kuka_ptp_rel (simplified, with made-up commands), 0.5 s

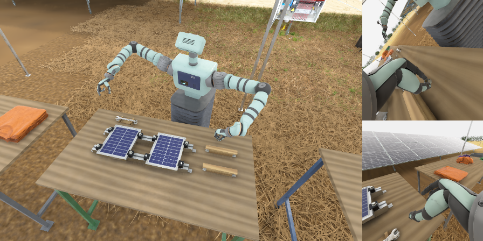R joints 120 118 -119 111 -112 32 -100, 517 -471 191, 49 50 -71, 71 -70 -1, 35, tips 13 7 105, 13 71 105, 5 36 62. L joints 95 99 -109 101 -52 73 58, 403 368 52, 0 -5 -100, 9 99 -5, 2, tips 13 -29 104, 14 -50 105, 6 -37 57. Torso joints 206. Base. Camera 1214 485 966, -64 -31 -70, -46 89 3

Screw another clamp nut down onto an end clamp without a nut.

R: PTP_REL {A1 -0.01, A2 -0.11, A3 -0.03, A4 -0.08, A5 0.02, A6 -0.03, A7 0.05}
R: GRIP(34.8)
L: PTP_REL {A1 4.13, A2 4.84, A3 4.32, A4 0.26, A5 0.49, A6 -10.10, A7 29.46}
L: GRIP(0.0)
L: SET_middle({middle_x 0.1, middle_y -0.1, middle_z -2.9})
